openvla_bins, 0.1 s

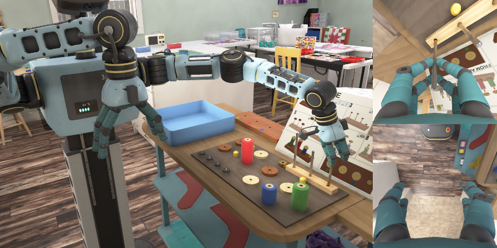R -115 33 613, 4 93 37, 85 -23 48, 112, tips 19 -66 131, 19 66 131, -19 66 131, -19 -66 131. L 467 108 918, 38 87 31, 11 -37 92, 2, tips 19 9 131, 19 -9 131, -19 -5 130, -19 5 130. Base. Camera 1408, -5 -93 -37

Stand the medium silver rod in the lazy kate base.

128 128 128 128 128 128 255 128 128 128 128 128 128 128 128 128 128 128 128 127 110 124 128 126 127 0 128 128 128 128 128 128 128 128 128 128 128 128 128 128 128
